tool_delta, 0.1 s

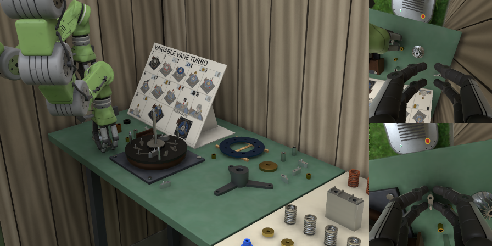R -289 756 1572, 0 100 0, -53 0 85, 8, tips 18 -11 147, 18 13 146, -18 13 147, -18 -13 147. L -367 587 1722, 0 100 0, -77 0 64, 13, tips 18 14 147, 18 -15 147, -18 -14 146, -18 14 147. Base. Camera 773, -1 40 92, 100 3 0

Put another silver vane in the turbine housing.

R500500500500500500492t500506500i500496500m500495500r500505500 Lt500500500i500500500m500500500r500500500
